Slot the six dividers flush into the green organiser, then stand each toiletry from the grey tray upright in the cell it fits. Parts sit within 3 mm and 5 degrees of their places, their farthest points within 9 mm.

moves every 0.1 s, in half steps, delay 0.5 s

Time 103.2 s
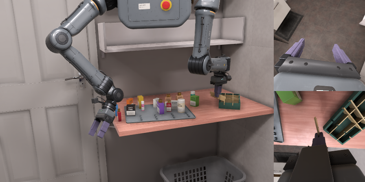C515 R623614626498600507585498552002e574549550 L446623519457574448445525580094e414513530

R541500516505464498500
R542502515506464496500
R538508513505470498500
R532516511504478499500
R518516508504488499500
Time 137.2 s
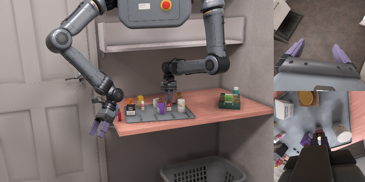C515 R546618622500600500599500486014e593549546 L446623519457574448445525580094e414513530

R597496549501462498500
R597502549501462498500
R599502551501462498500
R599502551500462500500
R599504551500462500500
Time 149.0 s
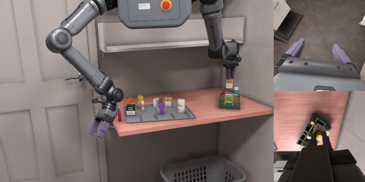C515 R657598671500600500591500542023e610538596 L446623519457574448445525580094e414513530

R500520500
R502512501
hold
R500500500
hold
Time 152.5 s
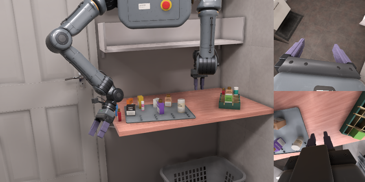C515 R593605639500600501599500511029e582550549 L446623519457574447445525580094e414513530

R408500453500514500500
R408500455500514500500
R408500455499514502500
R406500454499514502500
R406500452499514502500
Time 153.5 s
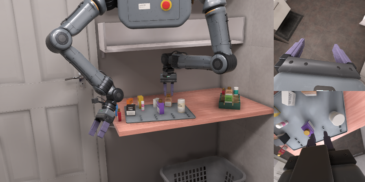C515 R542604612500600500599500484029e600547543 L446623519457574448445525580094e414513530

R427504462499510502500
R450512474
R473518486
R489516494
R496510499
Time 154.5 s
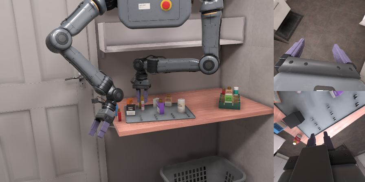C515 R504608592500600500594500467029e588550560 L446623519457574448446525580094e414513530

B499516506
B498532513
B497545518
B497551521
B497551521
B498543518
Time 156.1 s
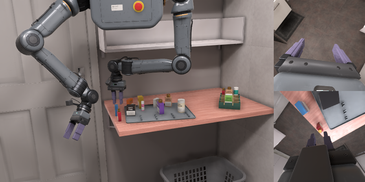C515 R469608593500600500597500475029e556550568 L419623515463574444438526575094e386513522

R501538498500506500500
R501542498
R501536498500502500500
R500528500
R500516500
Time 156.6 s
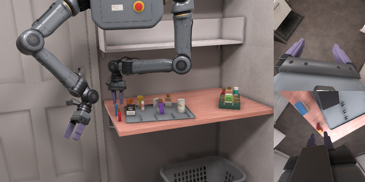C515 R469609593500600500597500475029e556550568 L418623515462574444438525575094e386513523

hold
hold
R502498501500500500483
hold
R500500500
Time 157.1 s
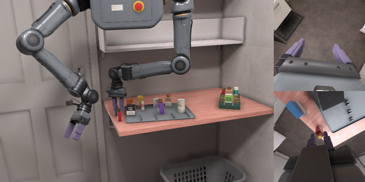C515 R469619593500600500596500472029e554550566 L418623515462574444438525575094e386513523

hold
hold
hold
R500498500
R500482500
R500462500
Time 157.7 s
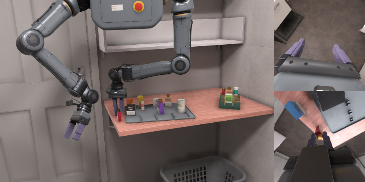C515 R470620593500600500596500472019e554550566 L418623515462574444438525575094e386513523

R502436501
R506414502
R521406507500498500500
R540412512500494500500
R568436517500488500500
R589464525500486500500
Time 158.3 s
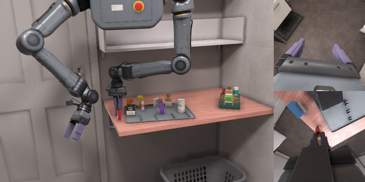C515 R469615593500600500596500472014e555550567 L418623515462574444438525575094e386513523

R601486527499484497500
R603498527501484498500
R602504529500484500500
R604504530500484500500
R603504527501484498500
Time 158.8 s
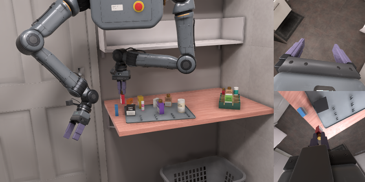C515 R478593596499600500597501477014e564550569 L418623515462574444438525575094e386513522

R602504529501486498500
R601504531500486500500
R602504529500484500500
R602504529503484499500
R604504530501486498500
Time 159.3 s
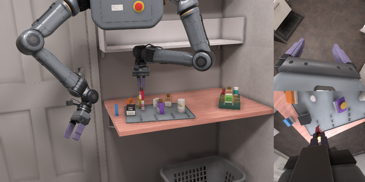C515 R506591603499600500600501491014e581544554 L418623515463574444438525575094e386513522

R604504530501486498500
R604506530501484498500
R605506528501484498500
R602504529501486498500
R602504529501486498500
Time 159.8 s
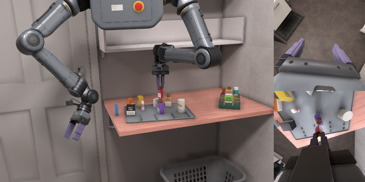C515 R534592611499600500600501506014e578539532 L418623515462574444438525575094e386513522

R602506529500484500500
R602504529500484500500
R599504531500486500500
R601504531500486500500
R601504531500484500500
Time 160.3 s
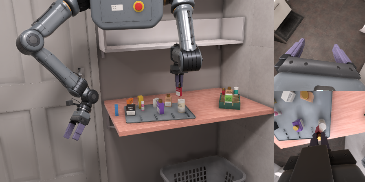C515 R563593619500600500598500521014e556541530 L418623515462574444438525575094e386513523

R601504531501484498500
R601504531501486498500
R599504531500486500500
R601504531500484500500
R601504531501484498500
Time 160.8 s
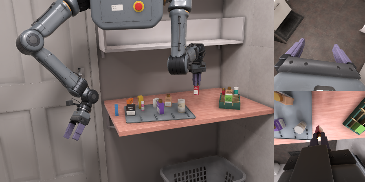C515 R592594627499600500594501535014e548548549 L418623515462574444438525575094e386513523

R602502529501484498500
R602502529501484498500
R602502529500486500500
R598502528500488500500
R590502527501488498500
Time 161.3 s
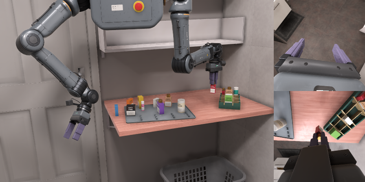C515 R620595635499600500587501549014e559550570 L418623515463574444438525575094e386513523

R567510519501492498500
R542518513
R519518507
R508514503
hold
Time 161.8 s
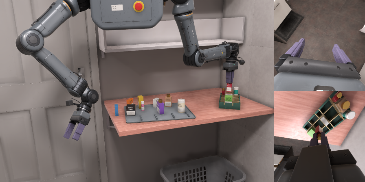C515 R648596643499600500580501560014e577545587 L418623515463574444438525575094e386513522

hold
hold
R498514499
R498526499500498500500
R498538499
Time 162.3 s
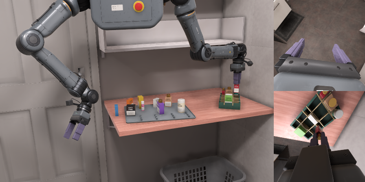C515 R659599646499600500577500563014e586540593 L418623515463574444438525575094e386513523

R500544500
R500540500
R500532500
R501528503
R499526502
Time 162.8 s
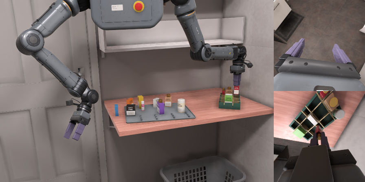C515 R659603646500600500577500564014e586540593 L418623515462574444438525575094e386513523

R500522500
R500518500
R500510500
hold
hold
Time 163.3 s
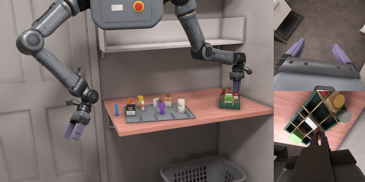C515 R659613646499600500577500564014e588539594 L418623515462574444438525575094e386513523

R498502499500500500510
hold
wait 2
R501502498
hold
R502496501
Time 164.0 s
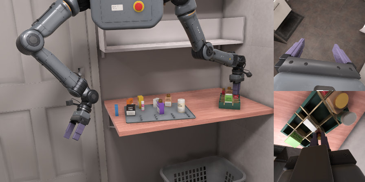C515 R659617646500600500577500564014e588538594 L418623515462574444438525575094e386513523

R499482502
R496466501500500500529
R474456495500498500500
R448458490500496500500
R420478487498492499500
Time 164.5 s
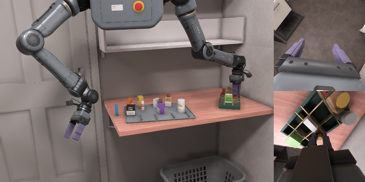C515 R659617646500600500577500564024e588538594 L418623515462574444438525575094e386513523

R402494485497486501500
R393500484499484502500
R393500484500484500500
R393502484500484500500
R395502485499482502500
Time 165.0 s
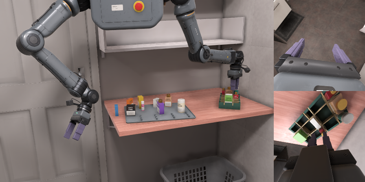C515 R653608645500600501576499565031e582542590 L419623515462574444438525575094e386513523

R395502485499482502500
R395500485500484500500
R395500485500484500500
R397500485499484502500e466496439
R397502485499484502500e475492438
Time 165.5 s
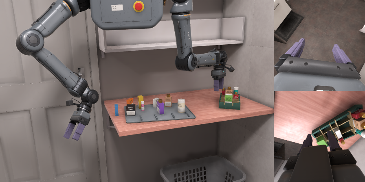C515 R625607641501600500566499575053e562550576 L418623515462574444438525575094e386513523

R395502485499484502500e483490439
R396502483500484500500
R397500485500484500500
R397500485501484503500
R396502487501484503500
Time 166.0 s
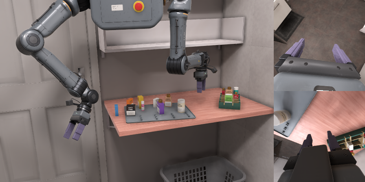C515 R596607637501600500553500585053e549550560 L418623515462574444438525575094e386513523

R397502485500484500500
R397502485500484500500
R396502487499484502500
R395502486499482502500
R396502487500482500500
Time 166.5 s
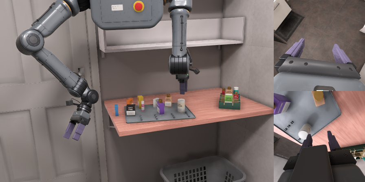C515 R567607632500600500539500592053e549547544 L418623515462574444438525575094e386513523

R396502487500484500500
R396502487499484502500
R396502487499484502500
R397502485500484500500
R396500487502484501500
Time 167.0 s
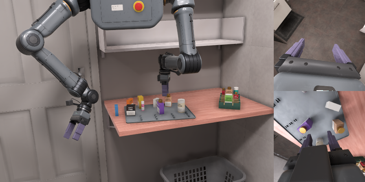C515 R538608628500600500524500597053e561546541 L418623515462574444438525575094e386513523

R396500487499484502500
R395502486499484502500
R395502486499484502500
R397500485500484500500
R399500486500484500500
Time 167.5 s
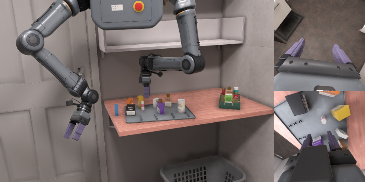C515 R509609623501600500509500600053e566548553 L418623515462574444438525575094e386513523

R407502487499486502500
R430510488499492502500
R456516493
R480518497
R492514499
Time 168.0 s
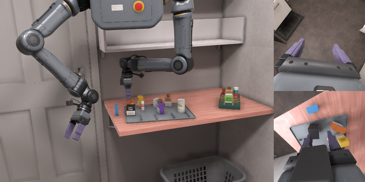C515 R480609619500600500494500600053e554550567 L418623515462574444438525575094e386513523

hold
hold
R502500501
hold
hold
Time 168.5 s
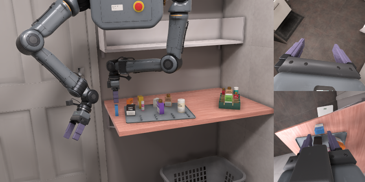C515 R464612617500600500487500599053e543550573 L418623515462574444438525575094e386513523

hold
R500514500
R502528501
R502532501
R500532500
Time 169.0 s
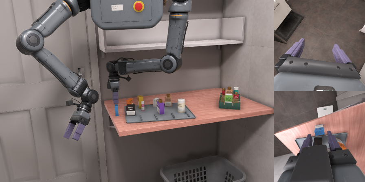C515 R464613617500600500487500599053e543550573 L418623515462574444438525575094e386513523

R500532500
R500526500
R500514500
hold
hold
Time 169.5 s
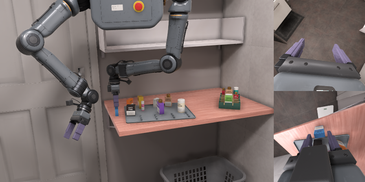C515 R464619617500600500487500599053e542550573 L418623515462574444438525575094e386513523

R500498500500498500497
R500500500500500500496
hold
R500500500500500500500
R500500500500500500497
R500500500
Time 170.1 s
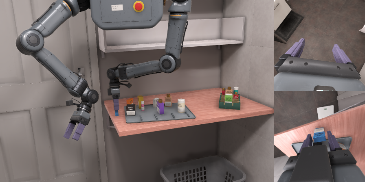C515 R464623617500600500487500599053e541549574 L418623515462574444438525575094e386513523

R500500500500500500497
hold
R500500500500500500497
hold
R500500500500500500497
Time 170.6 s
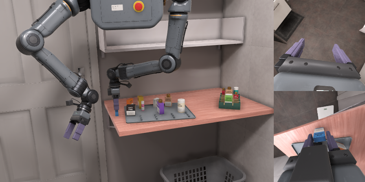C515 R464623617500600500487500599046e541549574 L418623515462574444438525575094e386513523

hold
R500496500500500500497
R500480500
R500460500
R506434500
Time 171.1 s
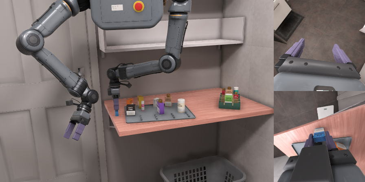C515 R464623617500600500487500599040e541549574 L418623515462574444438525575094e386513523

R516414502
R543416504500504500500
R570430505500508500500e553504482
R595456508499508497500
R605478509499508497500
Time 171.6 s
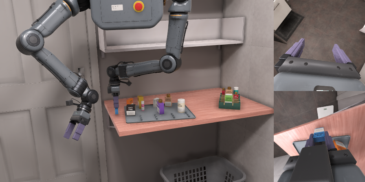C515 R464619617500600500487500599036e542550573 L418623515462574444438525575094e386513523

R609490510500510500500
R611494511500510500500
R611498511501510498500
R609498510501508498500
R611496511500508500500
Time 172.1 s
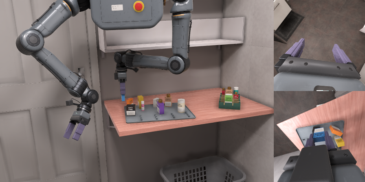C515 R478599618500600500491500600036e554550569 L418623515463574444438525575094e386513522

R609496510500510500500
R608496512501510498500
R608496512501510498500
R608496512500510500500
R609496510500508500500e461494472
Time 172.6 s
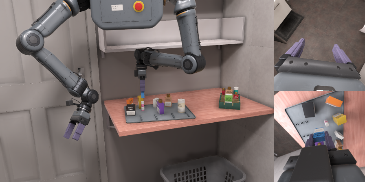C515 R508597621500600500500500600036e568548553 L418623515463574444438525575094e386513522

R608496512501508498500e462498487
R608496512501510498500e455504501
R609498510500510500500
R608496512500510500500
R606496512501510498500
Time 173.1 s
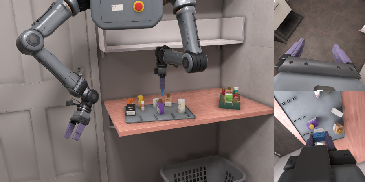C515 R539596624499600500509500600036e563544537 L418623515463574444438525575094e386513523

R608496512499510497500
R608496512498510499500
R607496514500508500500
R607496514500508500500
R607496514500510500500
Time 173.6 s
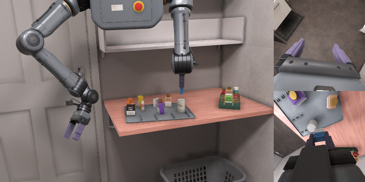C515 R569595627499600500518500598036e550545539 L418623515462574444438525575094e386513523

R607496514501510498500
R605498514501508498500
R604504513500508500500
R595512512500508500500
R563526507501506498500
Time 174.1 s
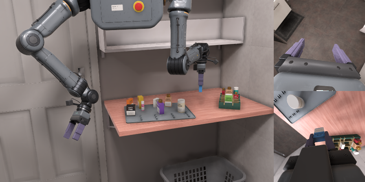C515 R599593630499600500526500597036e549550555 L418623515462574444438525575094e386513523

R531538502
R510534501
R503518503
R500508500
hold
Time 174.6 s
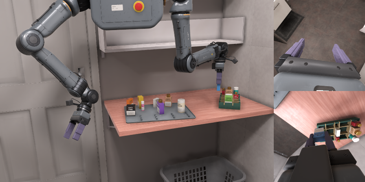C515 R628594633499600500534500594036e562550573 L418623515463574444438525575094e386513523

hold
hold
hold
hold
R502512501
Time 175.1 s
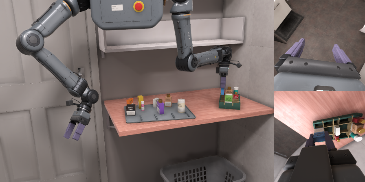C515 R632601633500600500535500594036e563550575 L418623515462574444438525575094e386513523

R502528501500502500500
R500544500
R501554498
R501548498
R500538500
R499532502
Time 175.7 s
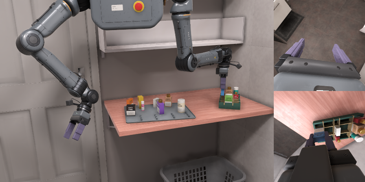C515 R633603633500600500535500594036e563550575 L418623515462574444438525575094e386513523

R499530502
R500526500
R500520500
R500510500
R500502500
